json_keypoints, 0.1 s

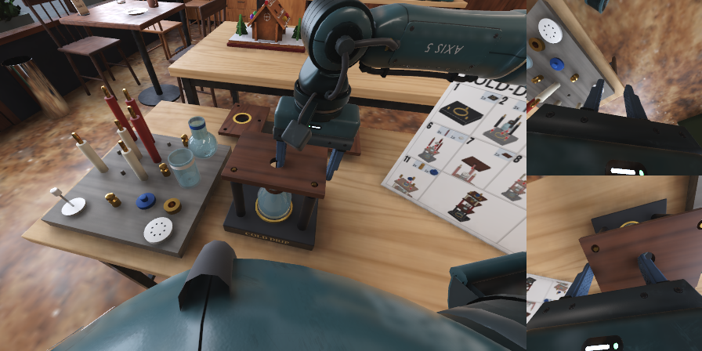R 346 -137 894, 0 0 -100, 42 91 0, 74. L 330 360 924, 1 0 -100, -33 94 0, 36. Base. Head -11 49. Camera 106 -15 1173, 64 -12 -76, -19 -98 0
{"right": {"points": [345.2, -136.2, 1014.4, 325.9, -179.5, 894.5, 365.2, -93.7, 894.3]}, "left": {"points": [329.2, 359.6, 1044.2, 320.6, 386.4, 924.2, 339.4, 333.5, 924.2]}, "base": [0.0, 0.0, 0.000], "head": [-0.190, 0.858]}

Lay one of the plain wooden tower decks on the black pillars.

{"right": {"points": [344.9, -136.5, 1008.9, 327.5, -175.9, 888.9, 363.5, -97.4, 888.9]}, "left": {"points": [329.1, 359.6, 1044.2, 320.5, 386.5, 924.2, 339.3, 333.5, 924.2]}, "base": [-0.2, 0.3, 0.000]}
